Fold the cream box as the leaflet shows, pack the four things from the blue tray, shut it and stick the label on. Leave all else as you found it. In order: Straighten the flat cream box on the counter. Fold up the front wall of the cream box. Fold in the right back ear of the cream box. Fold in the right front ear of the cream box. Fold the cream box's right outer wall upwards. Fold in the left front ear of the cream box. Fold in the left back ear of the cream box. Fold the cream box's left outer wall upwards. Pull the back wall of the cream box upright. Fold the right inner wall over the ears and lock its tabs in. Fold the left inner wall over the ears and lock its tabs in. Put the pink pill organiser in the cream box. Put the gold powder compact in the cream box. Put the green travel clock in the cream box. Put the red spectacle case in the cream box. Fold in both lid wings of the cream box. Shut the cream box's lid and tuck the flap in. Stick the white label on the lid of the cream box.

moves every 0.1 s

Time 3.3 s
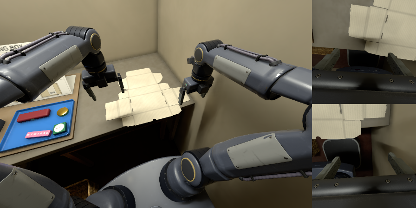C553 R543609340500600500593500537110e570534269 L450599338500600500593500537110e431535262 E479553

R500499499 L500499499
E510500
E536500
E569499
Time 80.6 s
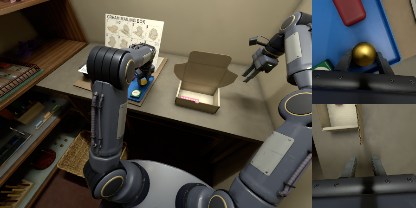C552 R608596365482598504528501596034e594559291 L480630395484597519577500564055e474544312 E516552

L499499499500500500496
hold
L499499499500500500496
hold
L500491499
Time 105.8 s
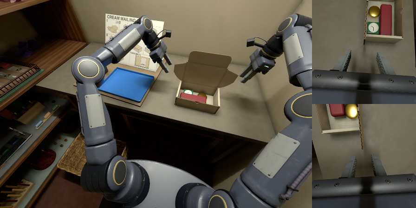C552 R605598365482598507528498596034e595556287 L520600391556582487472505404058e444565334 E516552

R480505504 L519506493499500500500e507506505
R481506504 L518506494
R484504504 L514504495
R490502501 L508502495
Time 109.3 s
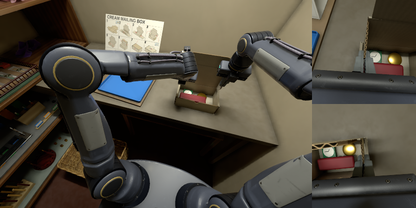C552 R581602359509596528594501467002e579536265 L536604373515575564597499477002e461536300 E516552

R493511487521506495500 L499510488521495493500
R496512487520502494500 L498510490520499494500
R497513490520500494500 L498511493520500494500
R498514491520499493500 L498512493521500495500
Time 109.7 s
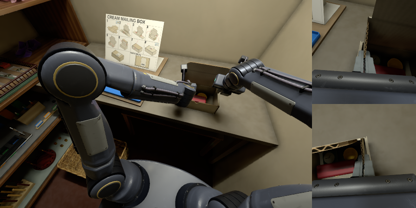C552 R579607355519581556593504463002e580533249 L535609369519550584598496480002e465534295 E516552

R499513492518498493500 L498511494519501496500
R499511494515498494500 L499509497516501496500
R498509496512499496500 L499507497513501497500
R498505497507499498500 L500504498508501498500
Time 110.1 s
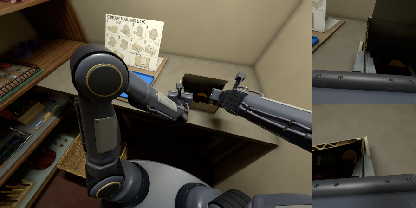C552 R579612352524563574594505466002e579532245 L534614367523527594597495477002e474537299 E516552

hold
R498500500
R498500500
hold
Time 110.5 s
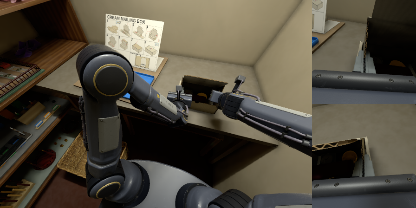C552 R579612352524561575594505466002e579532245 L534614367523525594597495477002e475537299 E516552

R498500500500500500540
R498500500500500500540
R498500500499499500540
R499499500499499500540 L500498499
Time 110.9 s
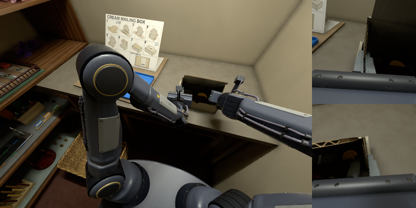C552 R578612352523562575594505467025e579532245 L534614367524525594597495477002e475537299 E516552

R500498500500500500527
hold
hold
hold
R500498498
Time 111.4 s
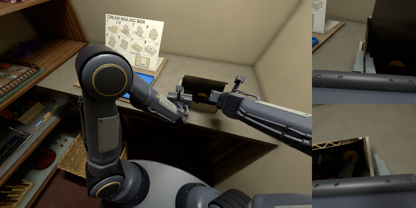C552 R579612352523562575594505467045e579532245 L534614367524525594597495477002e475537299 E516552

R499491489
R497483480
R497478475
R498480478499500500500
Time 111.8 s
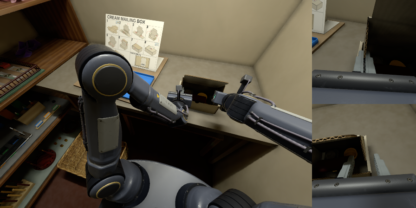C552 R578605344523562575594505467045e582533235 L534614367524525594597495477002e475537299 E516552

R502486485495499501500
R506493494492498502500
R509494498489498503500
R511494497487497504500
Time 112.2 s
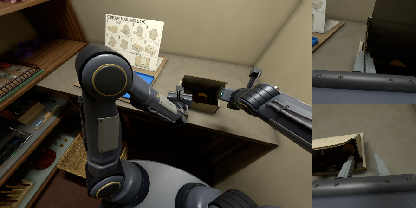C552 R581602341519572567595504469045e584534229 L534614367524525594597495477002e475537299 E516552

R516492495482495505500
R520489494477494506500
R520486494474492507500
R519485495473490507500
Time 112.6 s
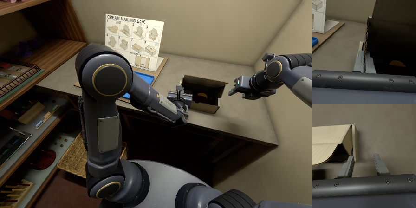C552 R590596339506592539597504477045e582533236 L534614367524525594597495477002e475537299 E516552

R517484496473485506500
R510484501479478502500
R502483506484470499500
R494485512490463496500
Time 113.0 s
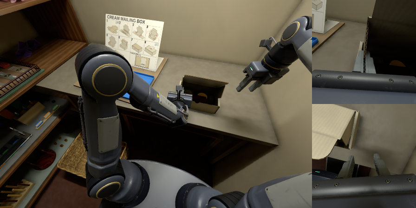C552 R593590341496599510599503513045e579534256 L534614367524525594597495477002e475537299 E516552

R488486516495457495500
R485487517498456495500
R485488517499458496500
R483488519499457496500
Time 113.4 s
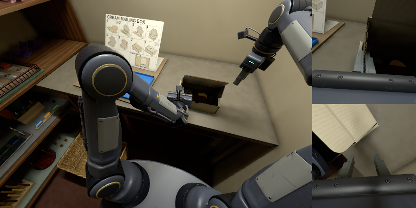C552 R587584349498600504571499571045e578537268 L534614367524525594597495477002e475537299 E516552

R480488519499458496500
R475491518500465496500
R471494516500474497500
R463498514500485498500
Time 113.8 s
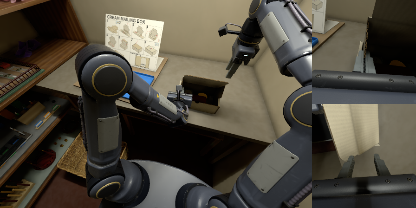C552 R576581357501600503531497595045e574540278 L534614367524525594597495477002e475537299 E516552

R455501513
R453505509500499500500
R456508505
R473508499501500500500
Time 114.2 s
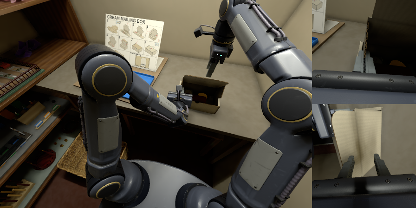C552 R557584360501600503528497596045e567542282 L534614367524525594597495477002e475537299 E516552

R489506493503500500500
R497506489504500500500
R498509488504500499500
R498512490504500498500
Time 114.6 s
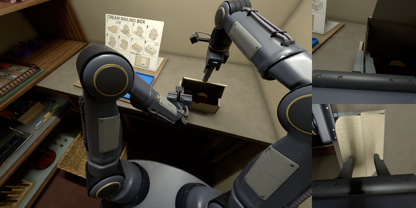C552 R555587356502600509528491596044e568538276 L534614367524523594597495476002e475537299 E516552

R498514492504500498500
R499516494504500499500
R500516496504500499500
R500516499503500499500
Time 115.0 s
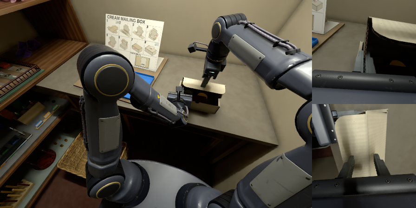C552 R555593355504599515528484595044e570536270 L534614367524524594597495477002e476537299 E516552

R501515501502500499500
R501514503
R502513505
R503513507498500500500
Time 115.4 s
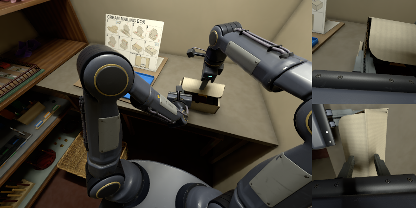C552 R556598357504599516528483595045e570536270 L534614367524524594597495477002e476537299 E516552

R503512508497500501500
R502508505
R501504502499500500500
hold
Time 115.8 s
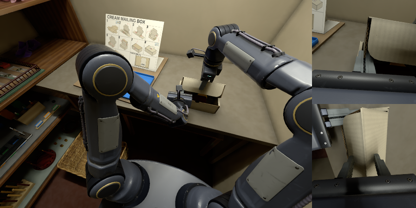C552 R556600359503599513528487595045e569538274 L534614367524525594597495477002e475537299 E516552

R501501500
R501501500501500500490 L500499498501500500510
R501501500500500500490
R501501500500500500490
hold
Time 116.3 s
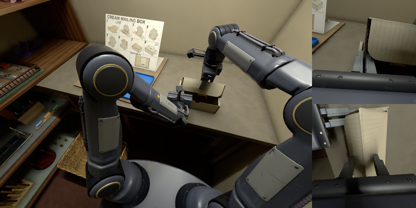C552 R556601359503599513528486595037e570538274 L534614367523525594597496477012e475537299 E516552

R500501499500500500492
hold
hold
hold
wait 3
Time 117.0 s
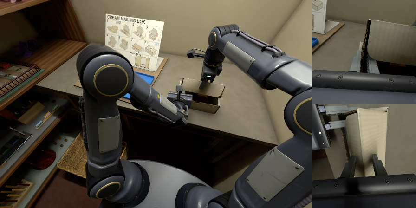C552 R556601359503599514528486595034e570538274 L534614367523524594597496477012e476537299 E516552

hold
L499498496
L495494480
L489489467499501500500
